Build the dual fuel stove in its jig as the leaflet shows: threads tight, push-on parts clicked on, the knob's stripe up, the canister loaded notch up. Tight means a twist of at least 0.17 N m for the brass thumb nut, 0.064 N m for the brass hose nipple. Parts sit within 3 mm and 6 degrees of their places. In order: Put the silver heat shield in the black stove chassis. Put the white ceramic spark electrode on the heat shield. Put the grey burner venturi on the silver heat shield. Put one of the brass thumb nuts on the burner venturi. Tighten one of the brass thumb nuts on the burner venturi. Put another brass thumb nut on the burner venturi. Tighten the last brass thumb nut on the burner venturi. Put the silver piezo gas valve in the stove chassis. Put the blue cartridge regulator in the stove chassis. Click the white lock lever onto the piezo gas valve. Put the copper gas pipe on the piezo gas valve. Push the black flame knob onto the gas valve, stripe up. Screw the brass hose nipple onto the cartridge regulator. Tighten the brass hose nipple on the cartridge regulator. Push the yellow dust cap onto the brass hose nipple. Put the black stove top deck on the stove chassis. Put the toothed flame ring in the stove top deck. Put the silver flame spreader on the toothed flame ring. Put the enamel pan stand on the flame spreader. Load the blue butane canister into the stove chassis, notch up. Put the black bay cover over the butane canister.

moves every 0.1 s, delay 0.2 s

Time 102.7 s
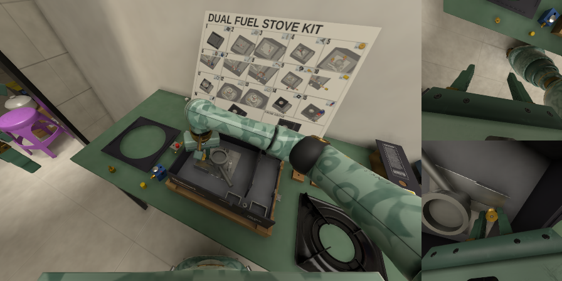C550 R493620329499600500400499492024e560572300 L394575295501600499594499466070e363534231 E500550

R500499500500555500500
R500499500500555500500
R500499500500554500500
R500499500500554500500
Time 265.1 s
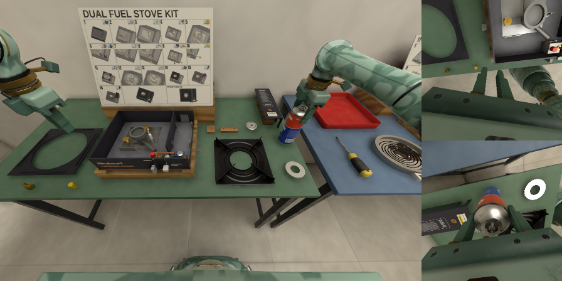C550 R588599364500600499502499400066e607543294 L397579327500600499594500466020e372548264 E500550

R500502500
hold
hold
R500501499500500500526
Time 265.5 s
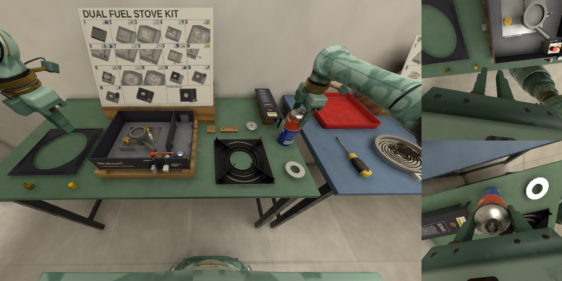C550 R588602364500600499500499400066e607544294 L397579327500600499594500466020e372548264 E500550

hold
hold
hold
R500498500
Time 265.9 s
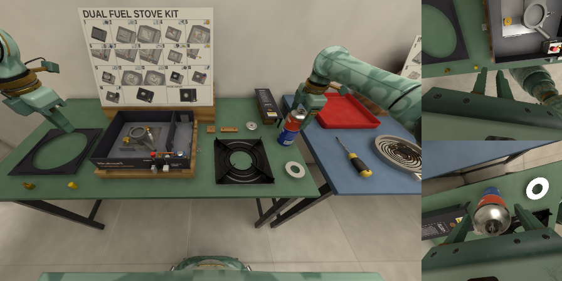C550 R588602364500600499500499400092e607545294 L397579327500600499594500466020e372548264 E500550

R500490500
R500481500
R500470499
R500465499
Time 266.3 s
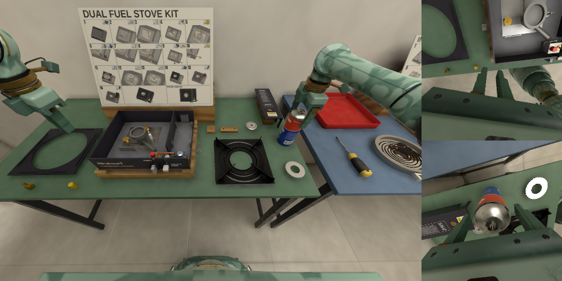C550 R588599364500600499500499400092e607544294 L397579327500600499594500466020e372548264 E500550

R500467500
R500476500
R500486500
hold
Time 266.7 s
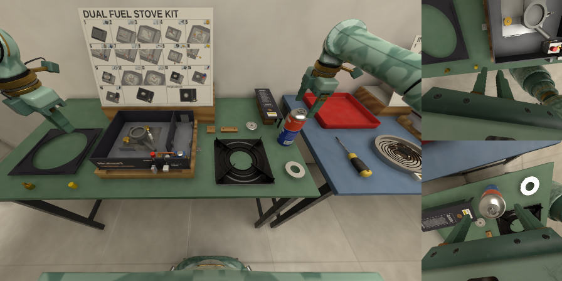C550 R588586364500600499500499400092e607538295 L397579327500600499594500466020e372548264 E500550

R500499499
hold
R500499498500499500500 L499500499500499500510
R502497494500495500500 L494503497500497500500
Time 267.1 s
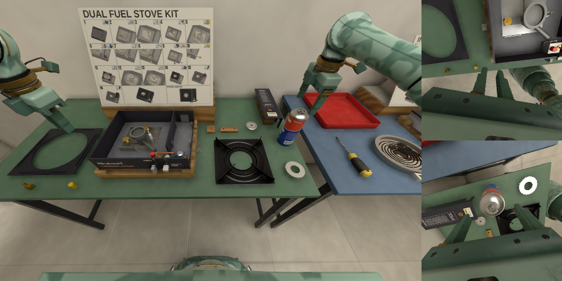C550 R588584364500600499500499400092e606536295 L397579327500600499594500466020e372548264 E500550

R504494487500489500500 L486508495500493500500e494497488
R507489476500481500500 L475516491500487500500
R509484467500473500500 L465522487500482500500
R512483461500468501500 L458526484500479500500
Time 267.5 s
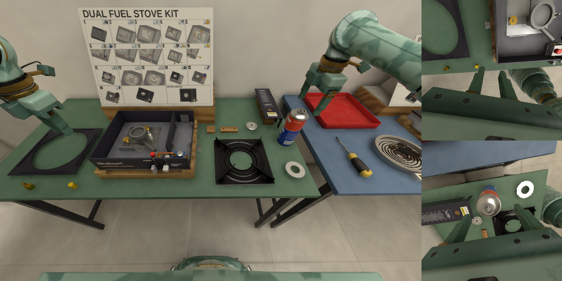C550 R589583360500600499512499401092e609536293 L393581325500600499596500473030e371548261 E500550

R512484458500465501500 L454528483501476500500
R513488457499465500500 L453530483501475501500
R513492456499464500500 L452530483500475501500
R513496456499465500500 L453529484500476500500
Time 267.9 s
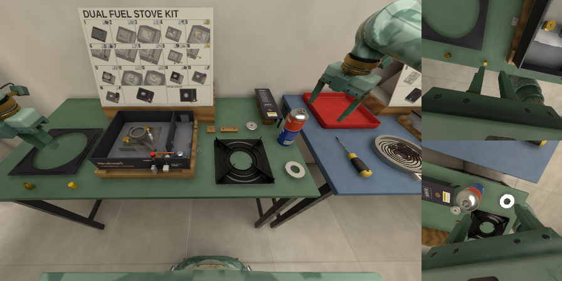C550 R594576342500600500560500420092e625535277 L373595318500600499600500510030e366546247 E500550

R514499454499465500500 L453530484501476500500
R514500454499465500500 L453530483501476501500
R514500454498465500500 L453529483500476501500
R514500454498464500500 L455529484500477501500
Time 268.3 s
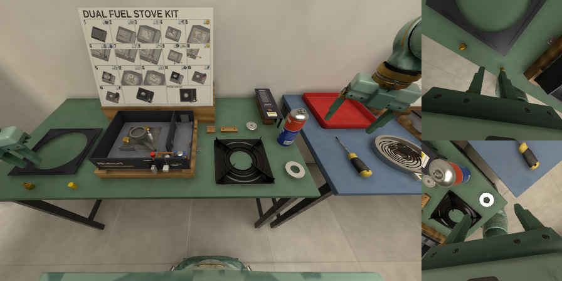C550 R599575326500600500589500454092e632536266 L355606312500600499592500539030e364544242 E500550

R513500454499464500500 L461526486500479500500
R513500457499467500500 L472519490501484500500
R512500460499470500500 L482512494501490501500
R510500469499476500500 L491506497500495501500
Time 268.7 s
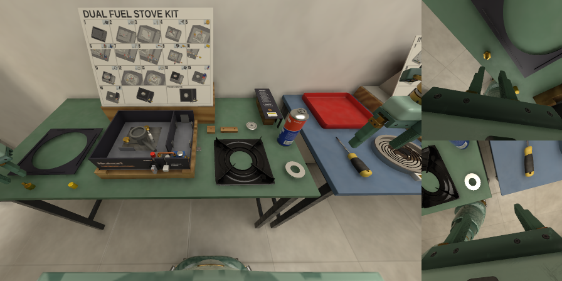C550 R605575307500600500600500503092e639537248 L338618306500600499575501566030e364545241 E500550

R506500479499484500500
R503500490499492500500 L500500500
R501500496499497500500
hold
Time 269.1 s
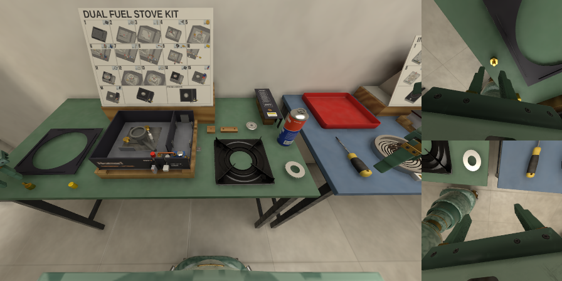C550 R608575296500600500594500533092e641535233 L334620305500600499570501571030e365547242 E500550

hold
hold
R500500500
hold
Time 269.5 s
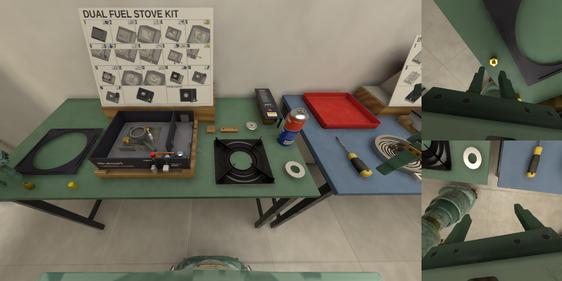C550 R608575296500600499594500534092e641535233 L334620305500600499570501571030e365547242 E500550

R501501500
hold
R500500500
hold
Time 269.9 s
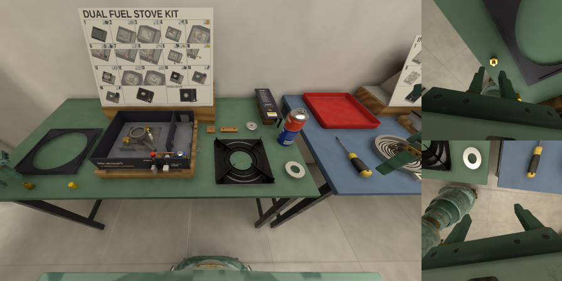C550 R609575296500600499594500534092e641535233 L334620305500600499570501571030e365547242 E500550

hold
L500504501
L500508502
L500514503
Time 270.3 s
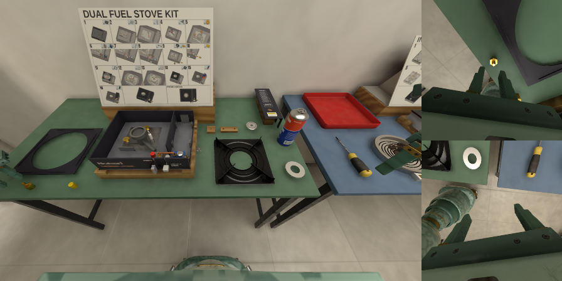C550 R608575296500600499594500534092e641535233 L334620305500600499570501571030e365547242 E500550

L499518503
L499520503
L499518501
L500512500
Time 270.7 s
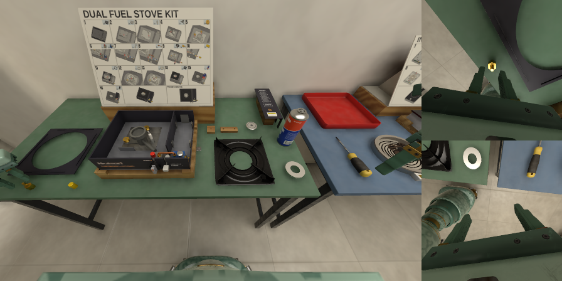C550 R608575296500600499594500534092e641535233 L334626306500600499570501571030e366551244 E500550

L500506500501500500500
L500502500
hold
hold
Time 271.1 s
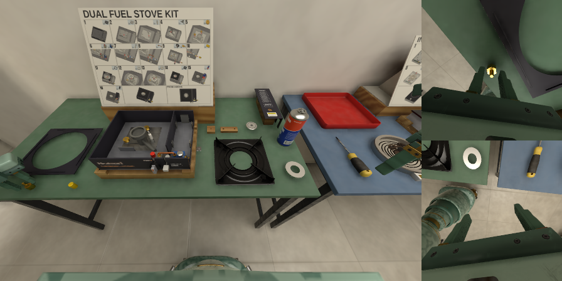C550 R608575296500600499594500534092e641535233 L334631306500600500570500571030e367554246 E500550

hold
L500500499500500500470
hold
hold
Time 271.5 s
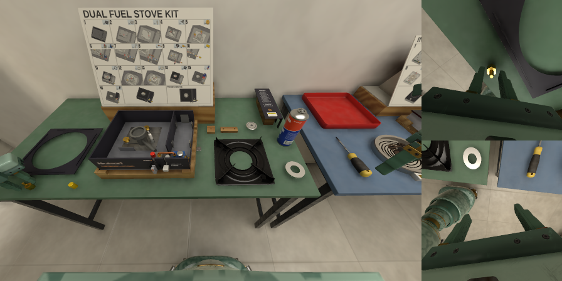C550 R608575296500600499594500534092e641535233 L334631306500600500570500571030e367554246 E500550

hold
L500499500
hold
L500498500
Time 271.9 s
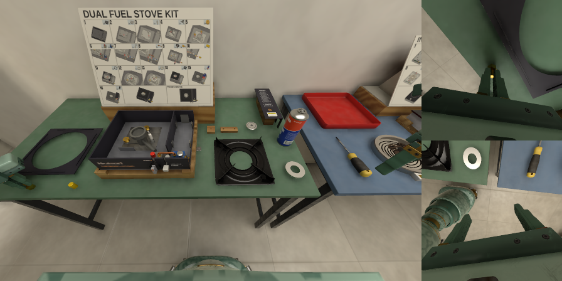C550 R608575296500600499594500534092e641535233 L334631306500600500570500571007e367554246 E500550

L500494500
L500490500
L500486500
L500482500
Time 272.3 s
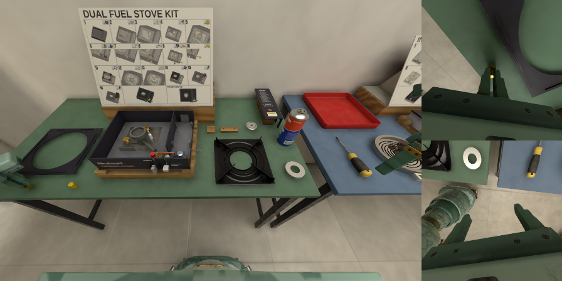C550 R608575296500600499594500534092e641535233 L334629306500600500570500571007e366553245 E500550

L500483499
L501488499
L500494500
hold
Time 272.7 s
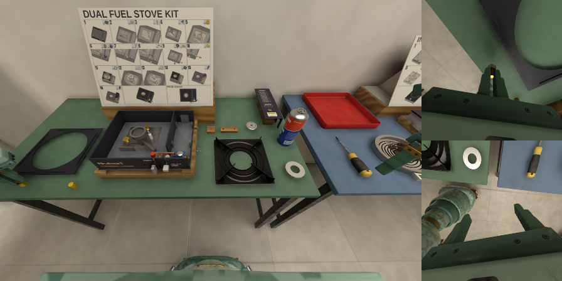C550 R608575296500600499594500534092e641535233 L334624306500600500570500571007e366550244 E500550

hold
L500499499
hold
L500497499
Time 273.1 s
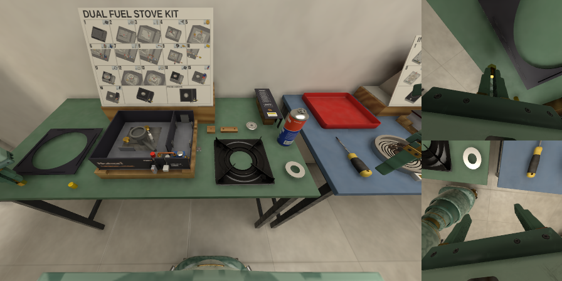C550 R608575296500600499594500534092e641535233 L334623306500600500570500571007e365550244 E500550

L500495500
L500493500
L500493500
hold
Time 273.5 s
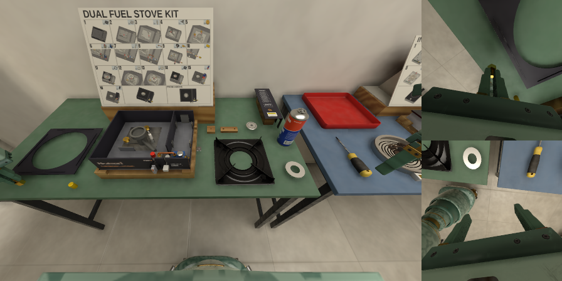C550 R608575296500600499594500534092e641535233 L334621306500600500570500571007e365549243 E500550

hold
hold
hold
hold
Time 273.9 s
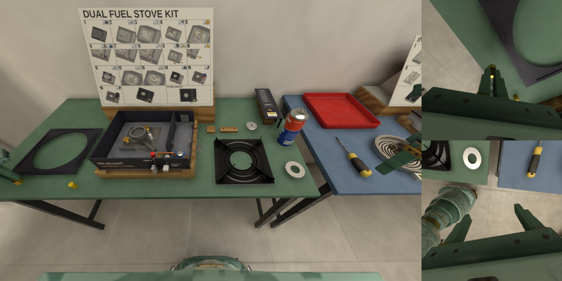C550 R608575296500600499594500534092e641535233 L334620306500600500570500571007e365548243 E500550

B499496500
B497490500
L502498499 B495483500
B494476500
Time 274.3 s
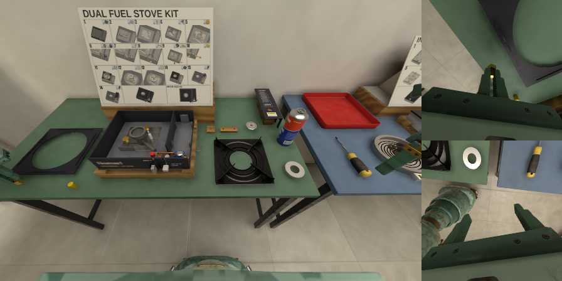C550 R609575296500600499594500534092e641535233 L334620306500600500570500571007e365548243 E500550

B492469500
B490463500
B489457500
B488454500
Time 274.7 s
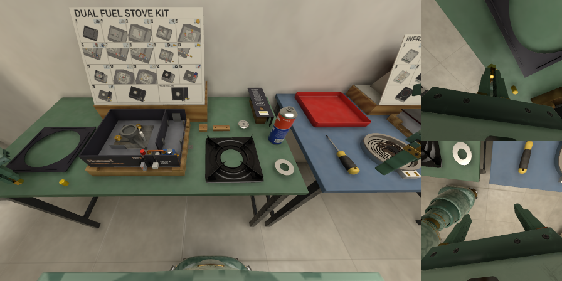C550 R609575296500600499594500534092e639535233 L334620306500600500570500571007e363548243 E500550

B487450500
B486448500
B486447500
B486446500
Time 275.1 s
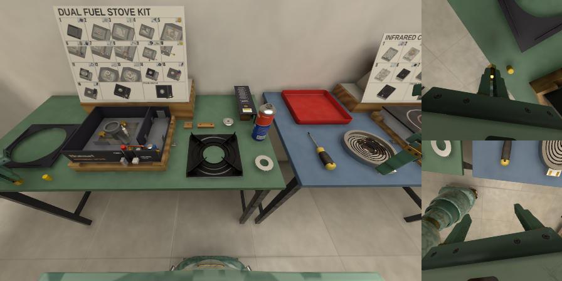C550 R608575296500600499594500534092e638535233 L334620306500600500570500571007e363548244 E500550

B487448500
B487450500
B487454500
B488457500
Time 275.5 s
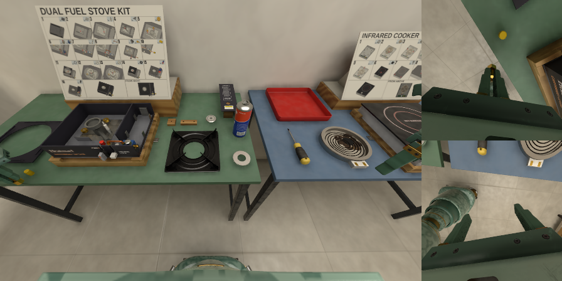C550 R608575296500600499594500534092e638535233 L334620306500600500570500571007e362548244 E500550

B490462500
B492467500
B494474500
B495481500
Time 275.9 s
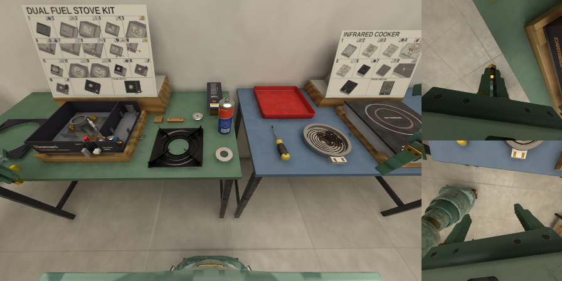C550 R608575296500600499594500534092e640535233 L334620306500600500570500571007e365548243 E500550

B497489500
hold
hold
hold
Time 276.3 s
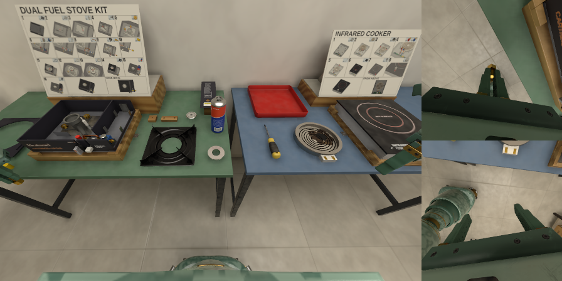C550 R608575296500600499594500534092e640535233 L334620306500600500570500571007e365548243 E500550

hold
hold
hold
hold
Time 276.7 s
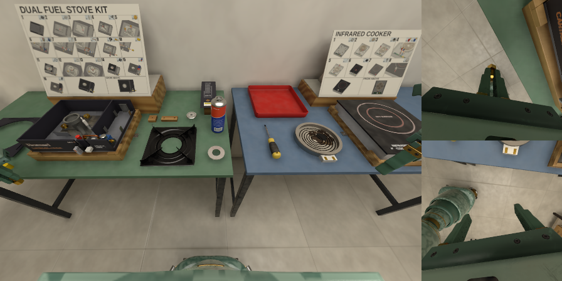C550 R608575296500600499594500534092e641535233 L334620306500600500570500571007e365548243 E500550

L504495503497503502500
L509490507493507505500
L515483514488513509500
L519477519484518513500
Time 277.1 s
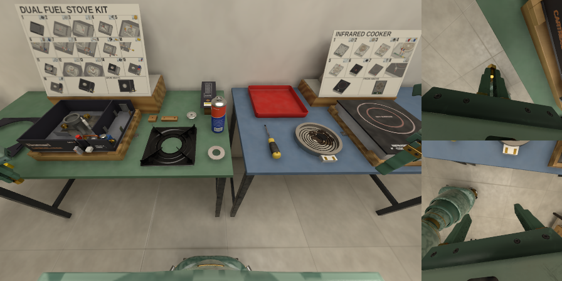C550 R609575296500600499594500534092e641535233 L335619307498600497572503569007e365549244 E500550

L521473524481522516500
L522471527479523517500
L522471529479524517500
L522473531480524517500
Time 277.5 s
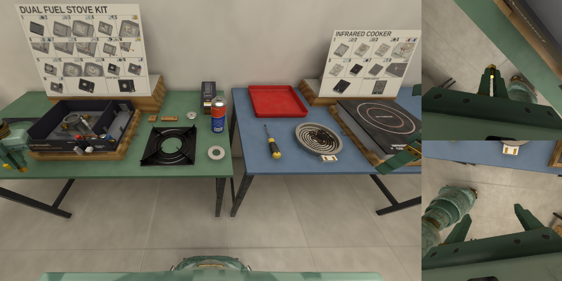C550 R608575296500600499594500534092e641535233 L343609316476594477585532543007e369553254 E500550

L523474533480524518500e525496543
L525475535480524518500e527489542
L527477536481524518500e528486539
L529479536481523518500e531487537
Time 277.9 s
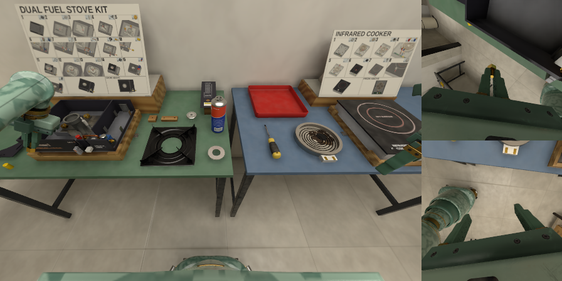C550 R609575296500600499594500534092e641535233 L352598329444576466581559500007e379554273 E500550

L534482534480522519500e535488535
L540486533479521519500e541489535
L548492529479520519500e546489533
L553499522480518519500e549491530
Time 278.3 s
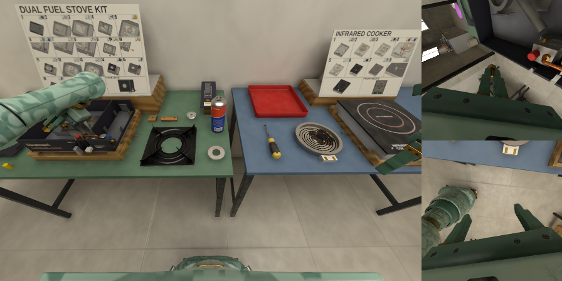C550 R609575296500600499594500534092e641535233 L365590344417548471556571458007e392549289 E500550

L555509512481516517500e551493526
L556518504483514515500e554497522
L553526496486511512500
L549534491488509509500
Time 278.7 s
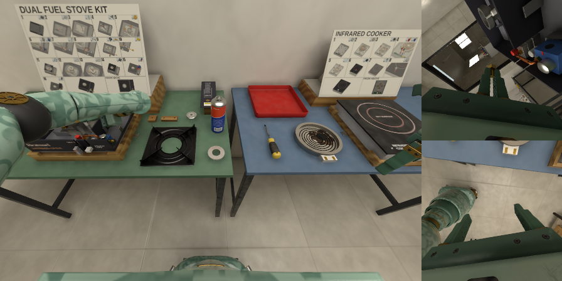C550 R608575296500600499594500534092e641535233 L391593352402515487519563425007e417545304 E500550

L542539488490507507500
L536540487492506506500
L526533489495504504500
L516522492497502502500
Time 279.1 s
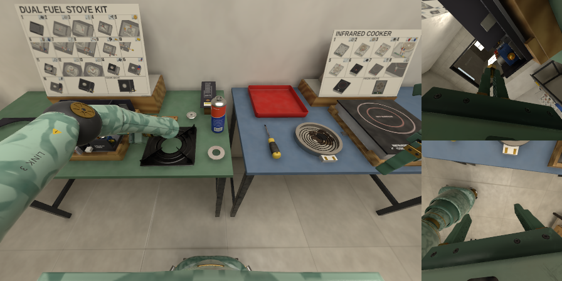C550 R608575296500600499594500534092e641535233 L407606348400503497504553415007e431552306 E500550

L507511495498501501500
hold
hold
hold
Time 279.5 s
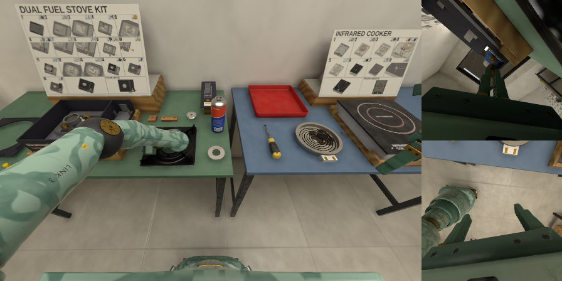C550 R608575296500600499594500534092e641535233 L413614345400499500500549413007e440562304 E500550

L496504503500500498500
L492508505500500496500
L491506503
L494502501
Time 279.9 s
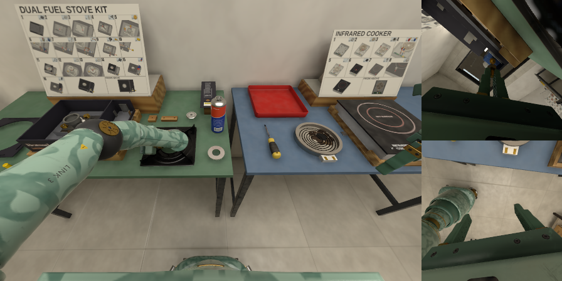C550 R608575296500600499594500534092e640535233 L412615346400501499501549413007e439562304 E500550

L494499500
L493499499
L492500499
L492500499
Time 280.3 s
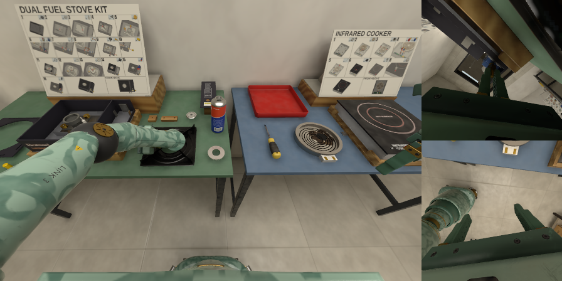C550 R608575296500600499594500534092e640535233 L409616347400503500502549413007e436564303 E500550

L494500500
L496500500
L497500500500500499500
hold
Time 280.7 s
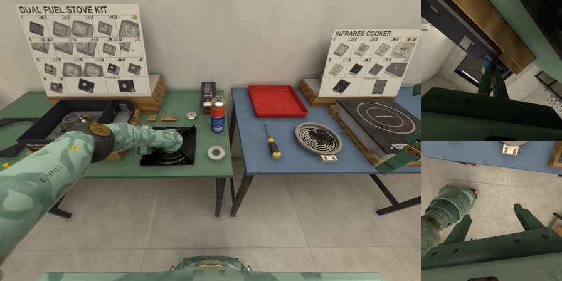C550 R608575296500600499594500534092e640535233 L407616347400502499502549413007e434564303 E500550

hold
L497500500481501499500e493505498
L497500500462501499500
L497500499452502500500e495503498
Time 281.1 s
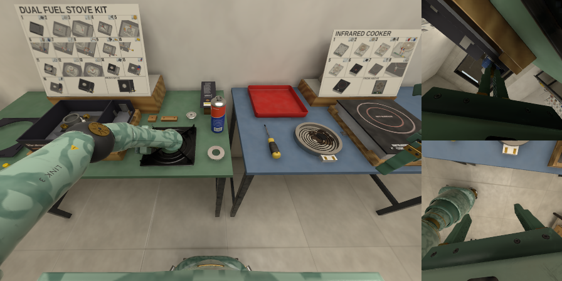C550 R608575296500600499594500534092e640535233 L407616347400503499502547412007e434564303 E500550

L497500499452502500500e498499500
L497500500451501499500
L497500500452501499500e497501500
L497500499452502500500e498498501
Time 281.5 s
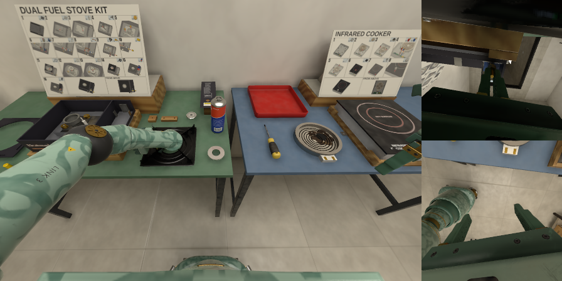C550 R608575296500600499594500534092e640535233 L407616347400503499500473404007e432566302 E500550

L497500499451502500500
L497500500452502499500e498500500
L497500500454502499500
L497500499471501500500
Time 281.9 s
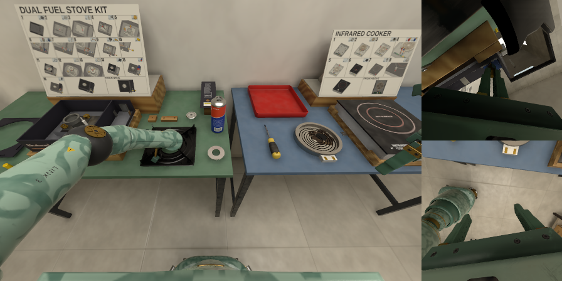C550 R608575296500600499594500534092e640535233 L407616347400503499498423436007e432566302 E500550

L497501499488501500500
hold
hold
L497500499500500499510
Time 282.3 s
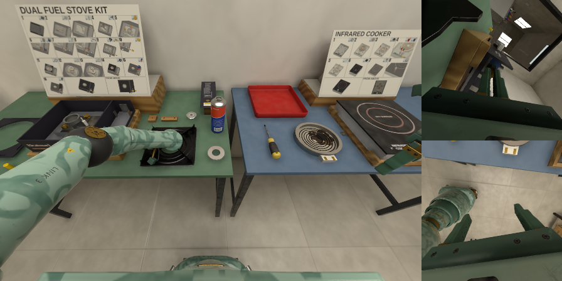C550 R608575296500600499594500534092e640535233 L407616347400503499497406466007e432566302 E500550

L497500500500500500508
hold
hold
L499500499503500499500
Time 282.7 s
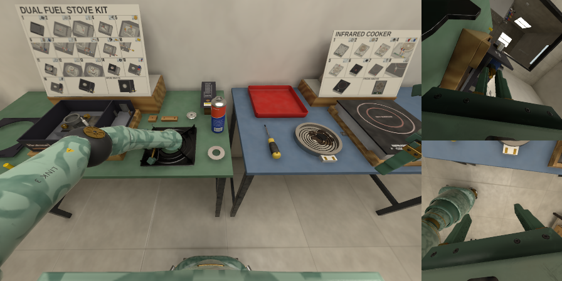C550 R608575296500600499594500534092e641535233 L407616347400503499498406466015e432566302 E500550

L499500499521500499500
L500500499540499500500
L500500499551498500500
L500500500552498500500
